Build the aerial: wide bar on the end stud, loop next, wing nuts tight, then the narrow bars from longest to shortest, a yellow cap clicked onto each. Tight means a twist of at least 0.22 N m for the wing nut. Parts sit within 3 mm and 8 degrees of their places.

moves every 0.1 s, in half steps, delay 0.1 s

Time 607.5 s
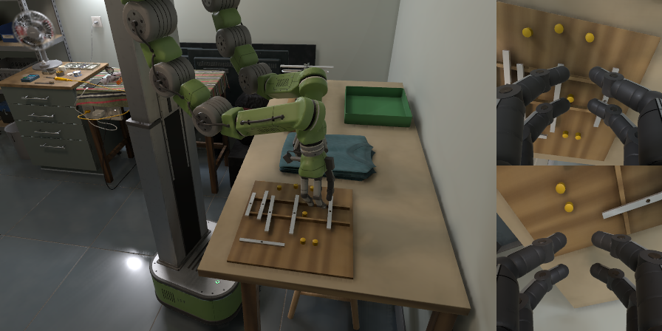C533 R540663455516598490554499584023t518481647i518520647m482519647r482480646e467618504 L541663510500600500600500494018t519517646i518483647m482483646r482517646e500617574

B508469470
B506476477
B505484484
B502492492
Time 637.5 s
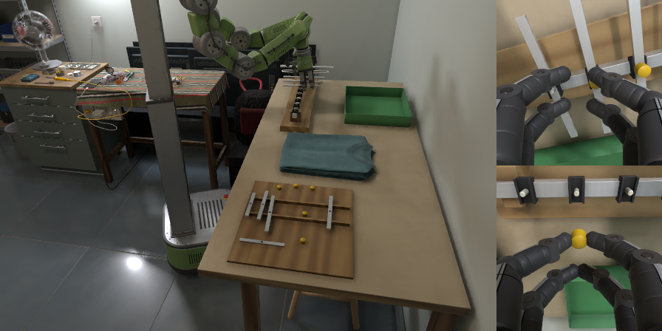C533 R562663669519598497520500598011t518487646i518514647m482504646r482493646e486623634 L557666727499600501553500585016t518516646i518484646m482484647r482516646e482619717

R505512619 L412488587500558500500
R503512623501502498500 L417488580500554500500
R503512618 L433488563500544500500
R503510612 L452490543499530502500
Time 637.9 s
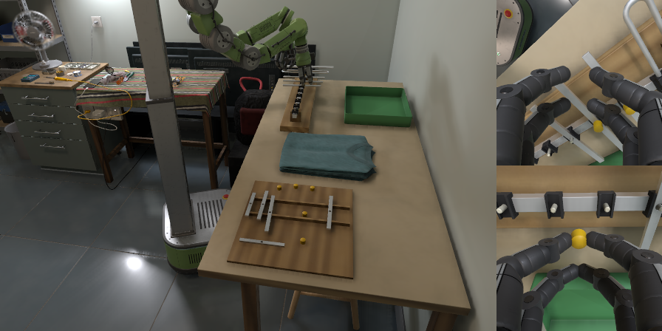C533 R563666693519598495520501598011t518487646i518514647m482504646r482493646e492617647 L539664745501600500582500557017t518517646i518484646m482484647r482516647e468622722

R503508588 L474496522501516503500
R501504561
R499502528
L498498495
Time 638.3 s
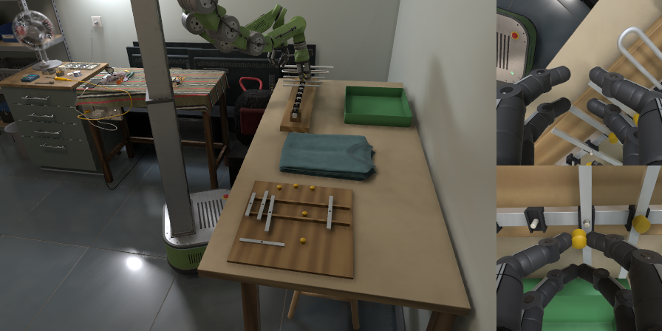C533 R564668711519598495521501598011t518487646i518514647m482504646r482493646e497608660 L533663751500600500589500545017t518517646i518484646m482484647r482516647e464622724

hold
hold
R499498497
hold
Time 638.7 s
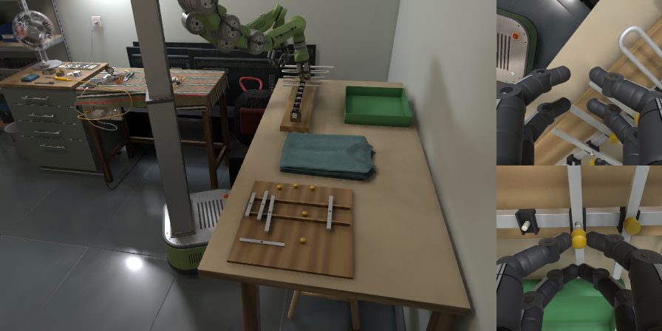C533 R564668713519598496521500598011t518487646i518514647m482504646r482493646e497607660 L533663750500600500589500545017t518517646i518484646m482484647r482516647e464622723

hold
hold
L500498496
hold
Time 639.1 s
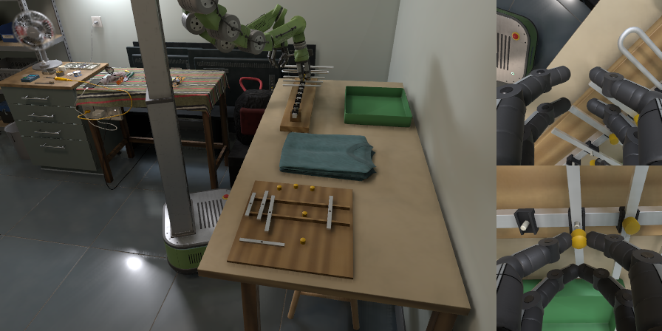C533 R564669713519598496520500598011t518487646i518514647m482504646r482493646e497607661 L533663751500600500589500545017t518517646i518484646m482484647r482516647e464622724

hold
hold
R495510496
R493518495501500503500
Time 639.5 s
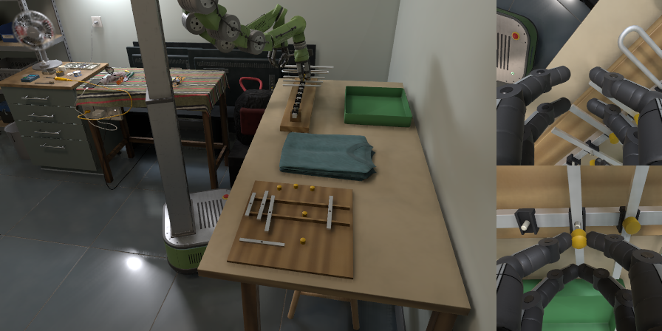C533 R564669713519598496520500598011t518487646i518514647m482504646r482493646e497607660 L533663750500600500589500545017t518517646i518484646m482484647r482516647e464622723

R495516496
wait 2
R497498497
hold
R497498497
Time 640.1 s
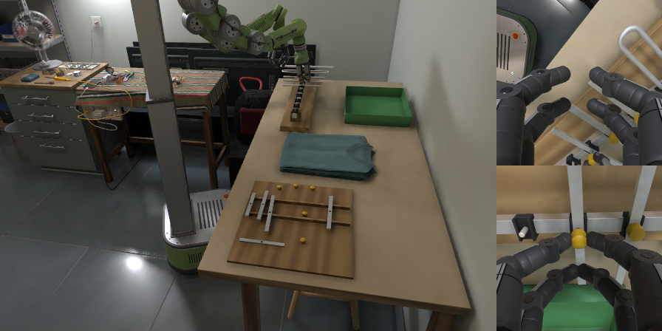C533 R564671713518598497521500598011t518487646i518514647m482504646r482493646e497607660 L533663750500600500589500545017t518517646i518484646m482484647r482516647e464622723

Rt500512495i500483492m500483491r500516492
R498500495501500498500
R498504495
R497508497
R499508497
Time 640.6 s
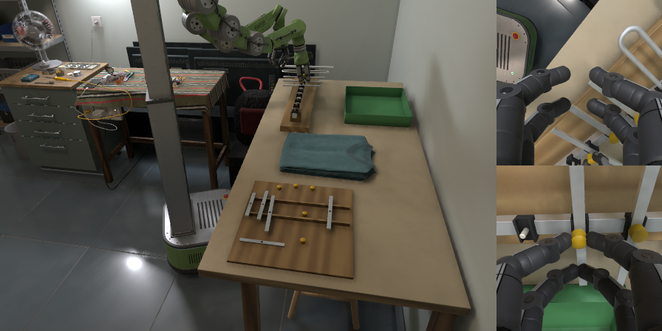C533 R564672713519598497521499598010t518487646i518513646m482504646r482493646e497608660 L533663750500600500589500545017t518517646i518484646m482484647r482516647e464622723

hold
R497502497
hold
hold
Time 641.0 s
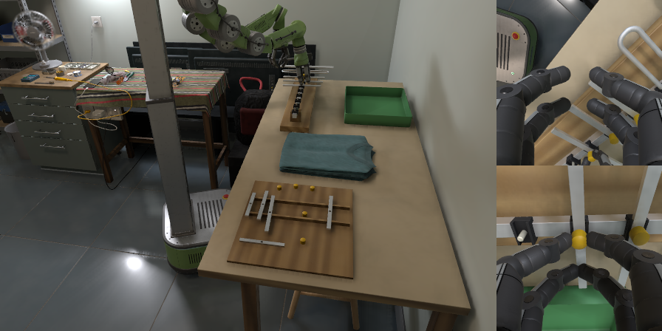C533 R564673713519598497521499598010t518487646i518513646m482504646r482493646e497608660 L533663751500600500589500545017t518517646i518484646m482484647r482516647e464622723

hold
Rt500508497i500488496m500488494r500511495
R498498495t500505499i500493498m500492497r500507497
R498498495498500499500t500505498
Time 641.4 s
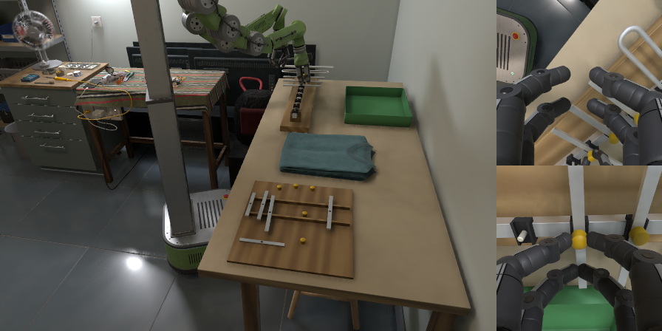C533 R563673713519598497521499598011t518487646i518514647m482504646r482493646e497608660 L533663750500600500589500545017t518517646i518484646m482484647r482516647e464622723

Ri500492497
Ri500490496m500491495r500508496
hold
Rt500504499i500492498m500493497r500506498
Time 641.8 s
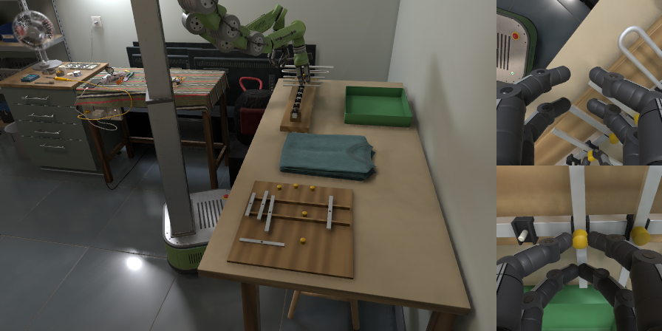C533 R563673713519598496521500598012t518487646i518515647m482504646r482493646e497608660 L533663751500600500589500545017t518517646i518484646m482484647r482516647e464622723

Rt500501499i500498499m500498499r500502499
Rt500499500i500501500m500501501r500499500
Rt500499500i500501500m500502500r500499500
Rt500498500i500502500m500502500r500498500
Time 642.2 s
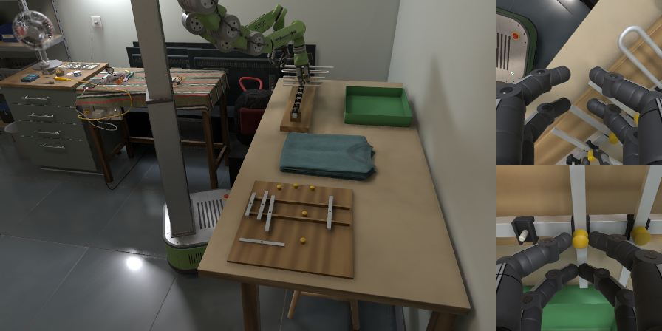C533 R563673712519598496521500598013t518487646i518516647m482505647r482492646e497608660 L533663750500600500589500545017t518517646i518484646m482484647r482516647e464622723

Rt500497500i500502500m500503500r500498500
Rt500494500i500505500m500507500r500493500
Rm500513500r500491500
Rt500498500i500502499m500511500r500492500
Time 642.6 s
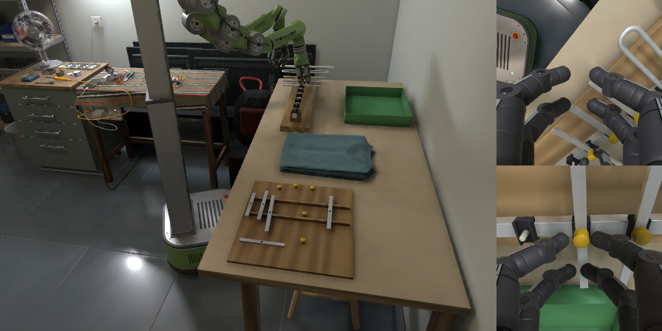C533 R563673712519598496521500598022t518482646i518520647m482510647r482487646e497608660 L533663750500600500589500545017t518517646i518484646m482484647r482516647e464622723

Ri500499499
hold
R497496497i500499500
R497490497
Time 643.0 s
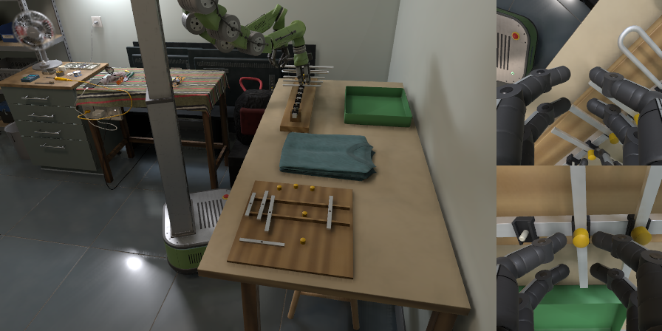C533 R563673712519598496521500598023t518481646i518520646m482519647r482481646e497608660 L533663750500600500589500545017t518517646i518484646m482484647r482516647e464622723

R499480497
R498472495
R497478481
R496492468
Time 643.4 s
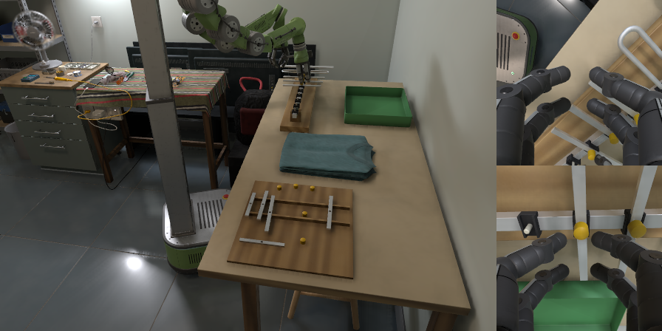C533 R563669712519598496521500598023t518481646i518520646m482519647r482481646e497608660 L533663751500600500589500545017t518517646i518484646m482484647r482516647e464622723

R498502473
R498506488
R499508497
R498510499
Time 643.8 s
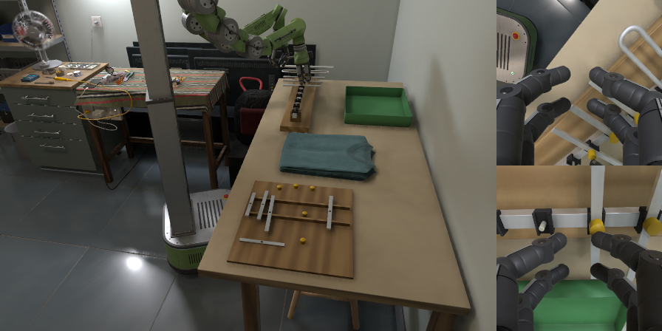C533 R563670708519598496521500598023t518481646i518520646m482519647r482481646e495611657 L533663750500600500589500545017t518517646i518484646m482484647r482516647e464622723

R497510497
R498512495
hold
Ri500502502
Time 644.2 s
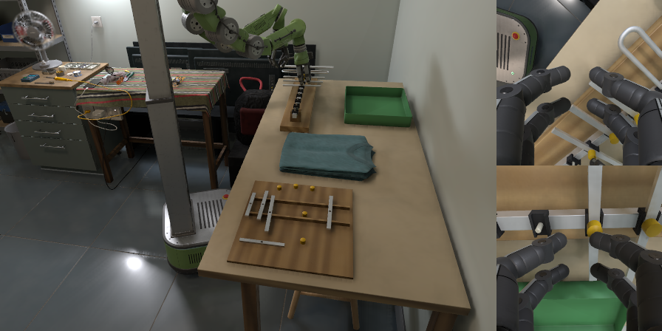C533 R563671709519598497521499598021t518481646i518518645m482519647r482481646e496611657 L533663751500600500589500545017t518517646i518484646m482484647r482516647e464622723

Ri500503502
Ri500503503
R497506492 Lt500498500i500502500m500503500r500497500
R500490480498498499500i500503503 Li500502499m500504498r500497499
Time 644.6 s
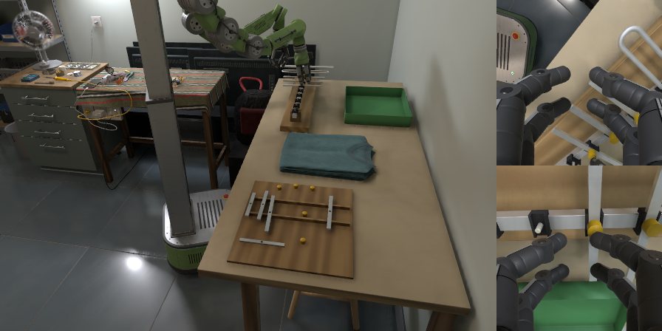C533 R564671709519598497520499598021t518481646i518518646m482519647r482481646e496611657 L533663750500600500589500545017t518517646i518484646m482484647r482516647e464622724

R508476460498494499500i500503502 L499498493t500495498i500508497m500509496r500491497
R524472421498488499500 L502498470t500499500i500500501m500501500r500499500
R534478386500480500500i500499499 L504498439500502500500t500497499i500504499m500505499r500495499
R541486365499478502500 L506496403t500501501i500498502m500497502r500502502
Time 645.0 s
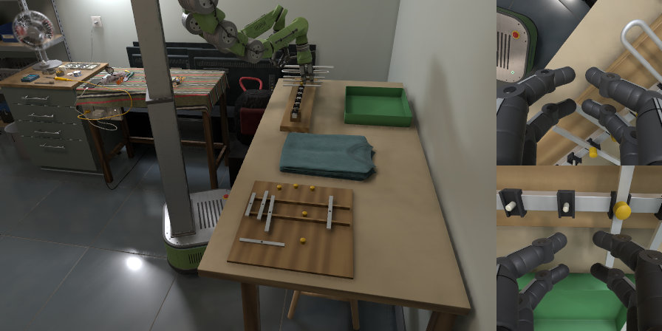C533 R567667698519598497514500599024t518481646i518521648m482519647r482481646e495614652 L533663747500600500589500545010t518513646i518487646m482489645r482511645e464622723

R542488362499476502500i500498499 L509496378500502500500t500499500i500503500m500501500r500498500
R544488362500476500500i500499499 L510498366500502500500t500495498i500508497m500507497r500492497
R543488364498476499500 L512498362498502499500t500500501i500501500m500501500r500499500
R542488368498476499500 L511498364498502499500i500497501m500497501r500504501
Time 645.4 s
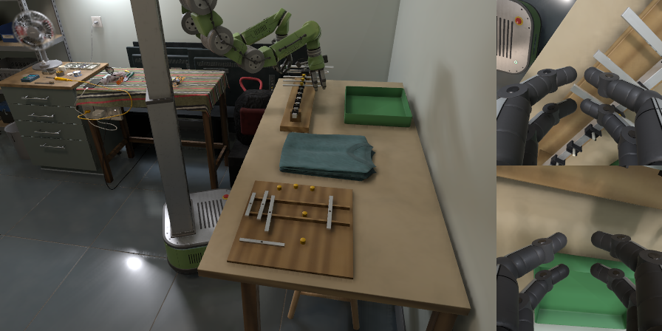C533 R576664670519598502497499600022t518481646i518519647m482519647r482481646e496619638 L536663722500600501590500543003t518511645i518492645m482492644r482507645e462623716

R540488374498478499500 L512498366498502499500
R531490398498482499500 L511498368498504499500i500497501
R522494427498488499500 L510498372m500498501
R509496463498494499500 L507498399
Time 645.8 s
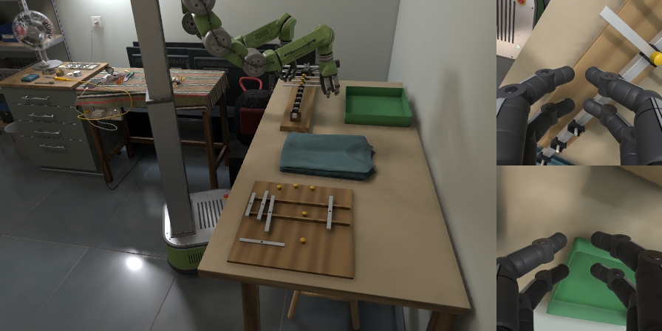C533 R584662646519598504482499598022t518481646i518519646m482519647r482481646e498619627 L538662695500600501591500541010t518513647i518487646m482488646r482513646e465624707

L505498431
L502498464
hold
hold
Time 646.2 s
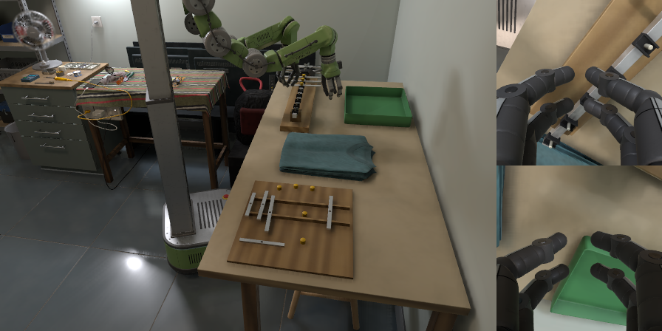C533 R585662643519598504481500598022t518481646i518519646m482519647r482481646e499618625 L540662681500600501591500541010t518513647i518487646m482487647r482513646e468623702

hold
hold
hold
R499498502
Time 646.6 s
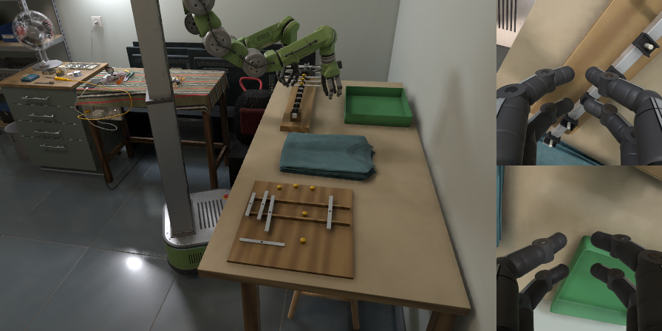C533 R585662643519598504481500598022t518481646i518519646m482519647r482481646e499618625 L540662682500600500591500541010t518513647i518487646m482487647r482513646e469623702

R498500504
hold
hold
hold
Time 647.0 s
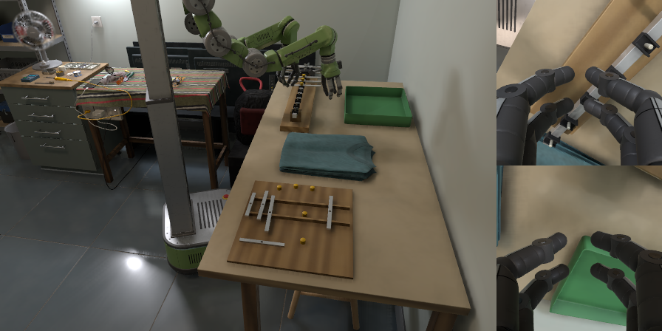C533 R585662644519598504481500598022t518481646i518519646m482519647r482481646e499618625 L540662682500600500591500541010t518513647i518487646m482487647r482513646e469623702

hold
B500496497
B499490492
R499498497 B498482486
B497474481
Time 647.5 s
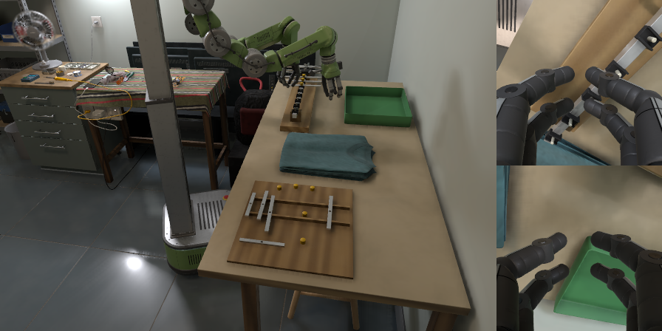C533 R585662640519598503482501598022t518481646i518519647m482519647r482481646e499618623 L540663678500600499592500540010t518513647i518487646m482487647r482513646e469623700

B497466475
B496459470
B495453465
B494448462
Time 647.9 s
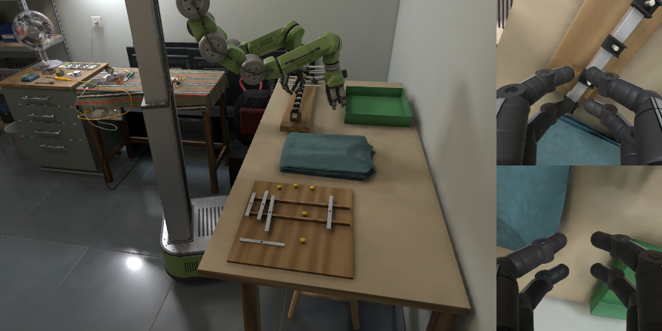C533 R584662612519598502490500599022t518481646i518519647m482519647r482481646e497618605 L542662654500600500594500533010t518513647i518487646m482487647r482513646e473623683

B493444458
B492440455
B492437452
B492435451
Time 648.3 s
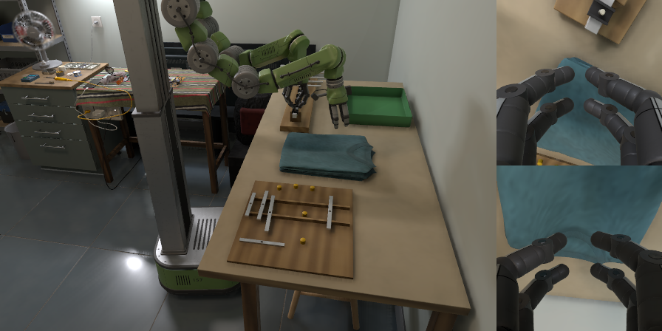C533 R578662569519598499502500600022t518481646i518519647m482519647r482481646e491618573 L542663616500600500598500521010t518513647i518487646m482487647r482513646e476623654

B492434450
B491434451
B491434451
B492436453
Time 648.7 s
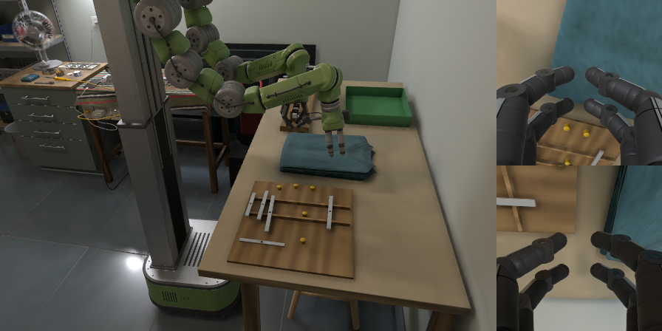C533 R564663520519598497516500599022t518481646i518519647m482519647r482481646e479618537 L535663571500600500600500507010t518513647i518487646m482487647r482513646e476623620

B493440454
B493443457
B494448461
B495453465
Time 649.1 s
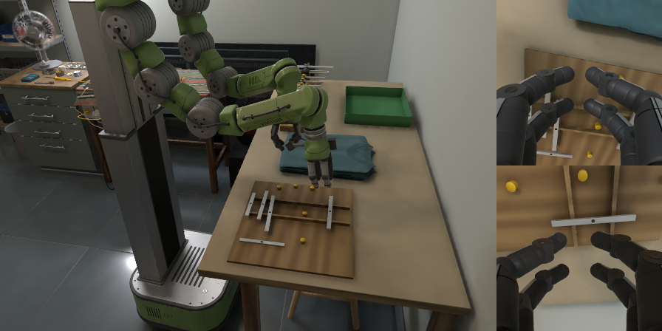C533 R546662478519598495529500596022t518481646i518519647m482519647r482481646e464618505 L524662533500600500600500494010t518513647i518487646m482487647r482513646e471623587

B495459469
B496465474
B497473480
B498481485
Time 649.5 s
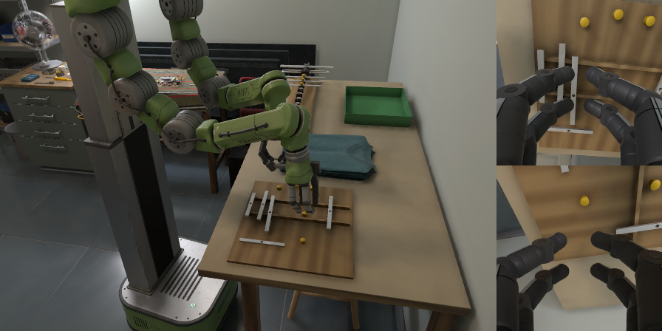C533 R533662454518598493536500593022t518481646i518519647m482519647r482481646e450618485 L515663510500600500599500486010t518513647i518487646m482487647r482513646e465623566

B499488491
hold
hold
hold
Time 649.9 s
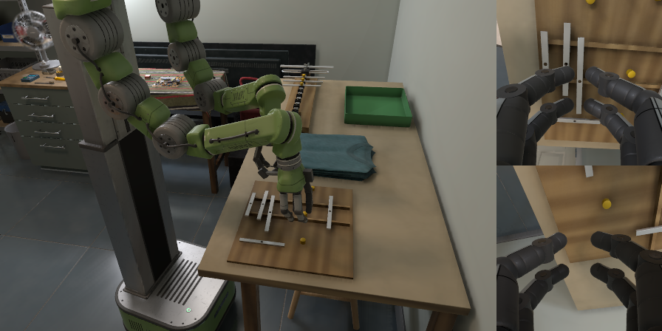C533 R527662445518598493539500592022t518481646i518519647m482519647r482481646e446618478 L511662502500600500599500483010t518513647i518487646m482487647r482513646e463623559

hold
hold
hold
hold
